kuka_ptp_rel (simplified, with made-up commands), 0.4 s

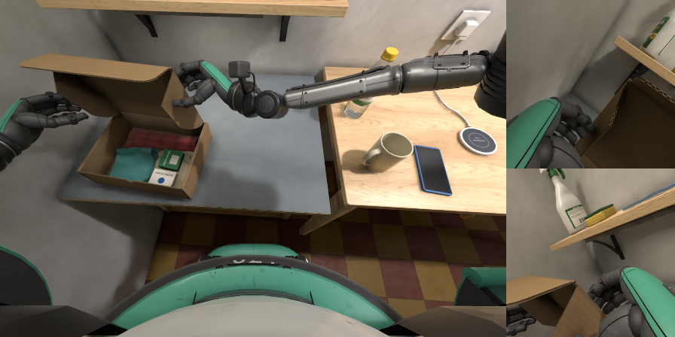R joints 96 26 -115 103 131 25 23, 476 171 243, -12 93 -34, 95 21 23, 41, tips 16 20 124, 21 76 125, 4 75 125, -12 76 122, -28 78 109. L joints -47 57 40 113 127 -13 12, 463 420 206, 59 -73 -35, -78 -62 -1, 49, tips 15 -14 124, 21 -77 125, 4 -80 126, -12 -80 121, -27 -82 110. Torso joints 234. Base. Head 0 55. Camera 128 0 545, 46 0 -89, 0 -100 0

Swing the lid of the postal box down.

R: PTP_REL {A1 0.23, A2 -0.70, A3 -2.03, A4 2.32, A5 0.16, A6 5.11, A7 -5.30}
R: GRIP(41.5)
R: SET_thumb({thumb_x -0.1, thumb_y -0.9, thumb_z -0.4})
R: SET_index({index_x 0.1, index_y -0.9, index_z 0.1})
L: PTP_REL {A1 0.74, A2 -3.06, A3 -0.34, A4 0.04, A5 -0.39, A6 -1.96, A7 -1.99}
L: GRIP(48.1)
L: SET_index({index_x 0.0, index_y -2.0, index_z 0.4})
